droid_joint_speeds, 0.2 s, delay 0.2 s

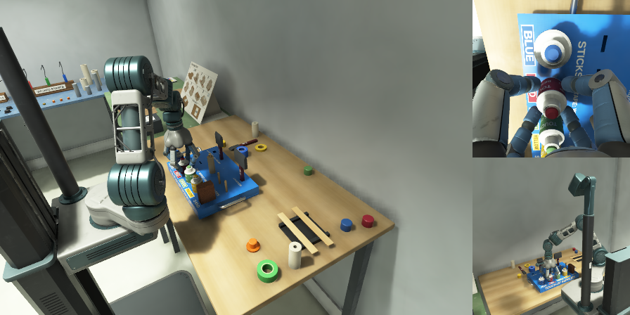R joints 59 -118 20 110 1 51 102, 335 167 80, 0 -2 -100, 72 -69 1, 48, tips 0 -33 157, 33 0 157, 0 33 157, -34 0 157. Torso joints 572. Base. Camera 132 -776 676, 35 77 -53, 88 -46 -8

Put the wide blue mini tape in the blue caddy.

[-0.16, 0.20, -0.30, -0.30, 0.02, 0.60, -0.07, 0.58, 0.000, 0.000, 0.000, 0.000, 0.000, 0.000, 0.000, 0.000, 0.000, 0.000, 0.000, 0.000, 0.000, 0.000, 0.000, 0.00]
